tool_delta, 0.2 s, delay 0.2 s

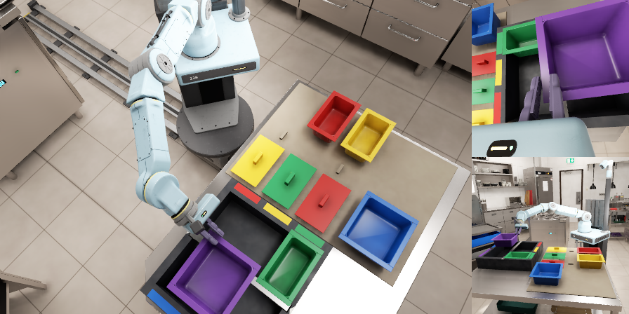R -104 890 217, 65 59 -49, -59 -2 -81, 14. Camera 1081, -5 89 45, 100 6 0

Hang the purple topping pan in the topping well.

R488521496498501500486
